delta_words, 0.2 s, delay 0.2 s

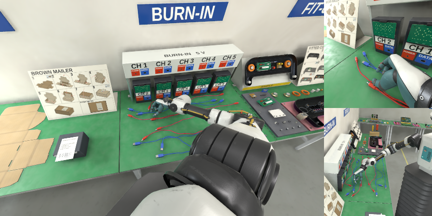R -47 652 512, -57 77 -28, -44 0 90, 11, tips 15 28 124, 15 65 125, 6 43 74, -10 40 66, -22 39 59. Base. Head -49 49. Camera 688, 1 76 65, 100 -2 0

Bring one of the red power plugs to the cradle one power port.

R left 3 up 2 away 2 ccw 23t500500500i501500500m500500501r500500501l500500500 B500500500
